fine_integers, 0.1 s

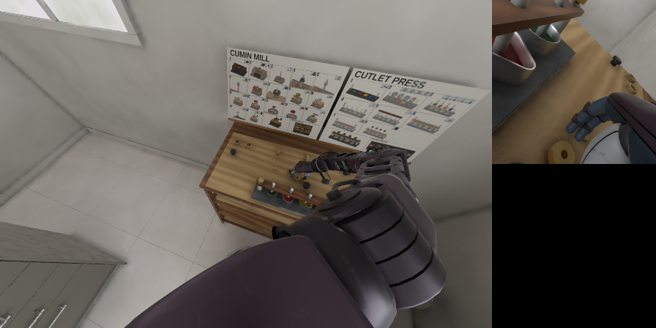R 320 -457 37, 0 0 -100, 76 65 0, 42, tips 13 12 104, 20 67 105, 6 67 105, -8 34 56, -18 33 50. Base. Head -30 57. Camera 110 -39 765, 47 -27 -84, -50 -87 0
32020,-45658,3653,13166,28496,38,4164,1257,1249,10432,2000,6669,10515,553,6676,10547,-814,3388,5567,-1779,3312,4982,0,0,0,-5204,9994

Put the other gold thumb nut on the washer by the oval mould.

32085,-45710,2465,13149,28481,8,4144,1242,1223,10463,1998,6654,10538,550,6628,10546,-816,3400,5572,-1733,3311,4915,10,17,0,-5206,9993
